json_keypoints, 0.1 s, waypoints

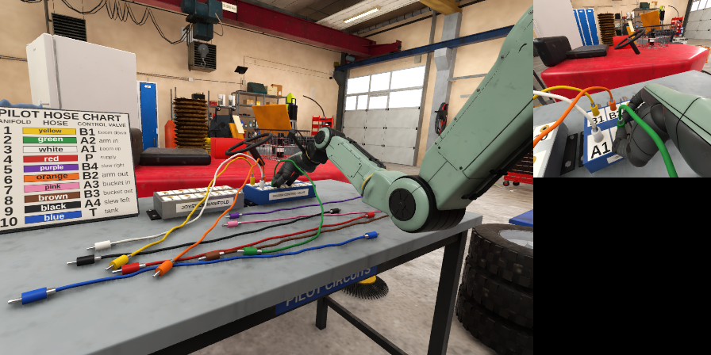R 772 -212 909, 46 43 -78, 69 -72 1, 2, tips 23 40 129, 25 68 131, 8 54 75, -13 52 67. Camera 133 435 1100, 71 -68 -18, -69 -73 4
{"arm": {"points": [717.1, -263.7, 1002.1, 764.1, -204.1, 908.5, 779.4, -219.9, 908.7], "thumb": [22.6, 39.7, 129.0], "index": [25.1, 67.9, 131.2], "middle": [8.4, 53.8, 75.2], "ring": [-13.5, 51.7, 67.1]}}

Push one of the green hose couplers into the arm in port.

{"arm": {"points": [720.2, -261.2, 990.1, 767.0, -202.7, 895.9, 780.9, -217.0, 896.0], "thumb": [25.1, 65.8, 115.0], "index": [29.2, 44.2, 115.8], "middle": [8.4, 54.5, 74.4], "ring": [-13.5, 51.6, 67.2]}}
